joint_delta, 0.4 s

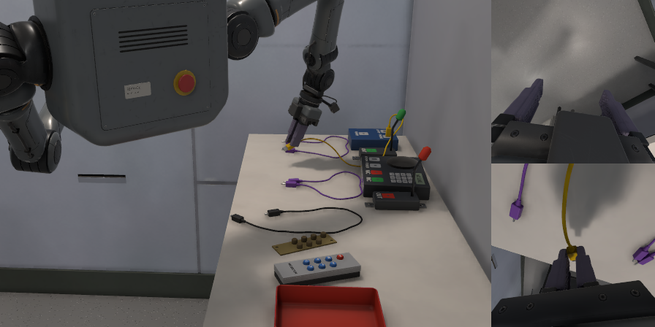R joints 4 115 -63 99 -14 31 17, 259 -621 859, 22 27 -94, -97 16 -18, 15. L joints 36 -16 -33 75 17 -115 20, 532 -55 900, 0 0 -100, 0 -100 0, 94. Torso joints 395. Base. Camera -1034 486 1416, 76 -55 -35, -59 -81 -1

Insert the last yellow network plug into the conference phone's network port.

R492575426585579361393493 L499500500499500502500500 T502 B500500500
